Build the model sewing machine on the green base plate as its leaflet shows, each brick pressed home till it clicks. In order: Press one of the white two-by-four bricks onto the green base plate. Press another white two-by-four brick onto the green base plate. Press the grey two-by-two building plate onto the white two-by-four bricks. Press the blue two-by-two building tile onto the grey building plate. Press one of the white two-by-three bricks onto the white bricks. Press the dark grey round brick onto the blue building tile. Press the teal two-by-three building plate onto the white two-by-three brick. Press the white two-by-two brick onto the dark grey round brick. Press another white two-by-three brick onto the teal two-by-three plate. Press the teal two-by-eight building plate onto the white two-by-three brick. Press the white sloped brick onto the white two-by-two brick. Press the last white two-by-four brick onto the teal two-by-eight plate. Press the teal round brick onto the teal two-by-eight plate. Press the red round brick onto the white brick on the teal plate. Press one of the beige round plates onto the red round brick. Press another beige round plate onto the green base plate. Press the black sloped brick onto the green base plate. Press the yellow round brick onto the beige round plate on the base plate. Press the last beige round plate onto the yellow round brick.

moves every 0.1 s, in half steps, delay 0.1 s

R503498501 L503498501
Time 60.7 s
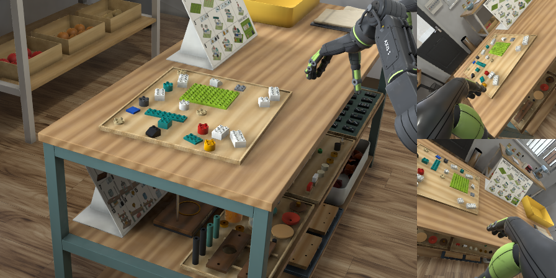C529 R632654688500600500430501571096t515488623i521606624m504606625r487607622l472604602e707617721 L580654611500600500571500430096t515512623i521394624m504394625r487393622l472396602e605636525

B501500503
B505501510
B511502519
B516503529
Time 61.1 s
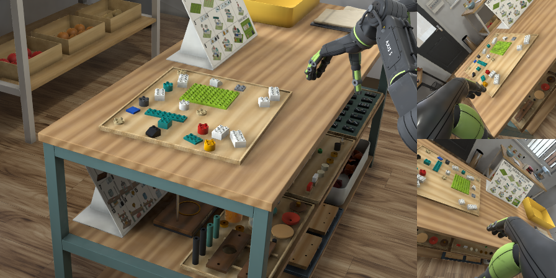C529 R629653687500600500428500569096t515488623i521606624m504606625r487607622l472604602e701617722 L579654608500600500573500432096t515512623i521394624m504394625r487393622l472396602e606636523

L497500503 B520504539
B524505547
B529506555
B532507561
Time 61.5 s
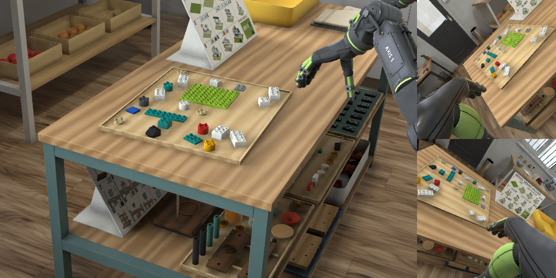C529 R612653682500600500420500560096t515488623i521606624m504606625r487607622l472604602e684617725 L572654598500600500581500441096t515512623i521394624m504394625r487393622l472396602e609636518

B535509567
B537509572
B539510576
B541510578
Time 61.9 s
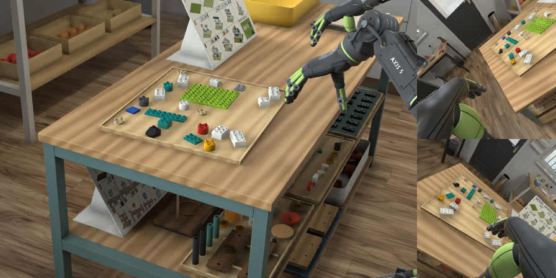C529 R581654666501600500408501539096t515488623i521606624m504606625r487607622l472604602e638617725 L563654575500600500593500462096t515512623i521394624m504394625r487393622l472396602e619637505

B541510579
B541510580
B540510577
B539509575
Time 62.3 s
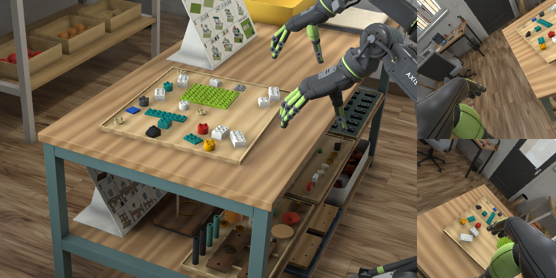C529 R558654646501600500402501518096t515488623i521606624m504606625r487607622l472604602e606617717 L559654553500600500598500483096t515512623i521394624m504394625r487393622l472396602e628637497

B537509572
B534508566
B532507561
B528506553
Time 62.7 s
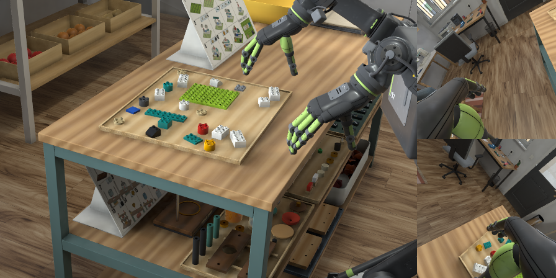C529 R538654619501600500400501495096t515488623i521606624m504606625r487607622l472604602e563617696 L561654528500600500600500506096t515512623i521394624m504394625r487393622l472396602e643637490

B523505545
B519504538
B515503528
B510502518
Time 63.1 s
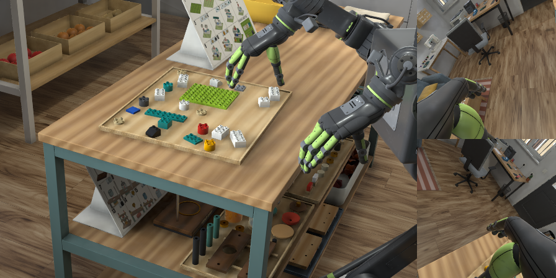C529 R531654604501600500401501483096t515488623i521606624m504606625r487607622l472604602e546617684 L564654517500600500598500518096t515512623i521394624m504394625r487393622l472396602e650637488

B505501509
hold
hold
hold
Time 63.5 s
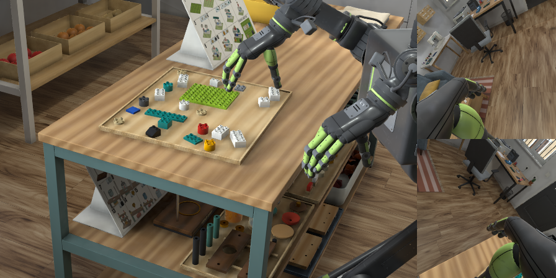C529 R530654601501600500402501481096t515488623i521606624m504606625r487607622l472604602e544617682 L565654515500600500598500520096t515512623i521394624m504394625r487393622l472396602e651636488

hold
hold
hold
hold
